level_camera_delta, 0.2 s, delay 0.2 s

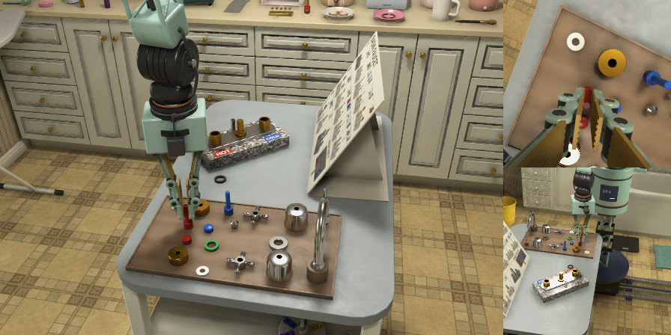R -161 699 880, 0 100 0, 100 1 8, 9. Base. Camera 765, -1 56 83, 100 3 0

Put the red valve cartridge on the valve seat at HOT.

R501488501500500500491 B500500500
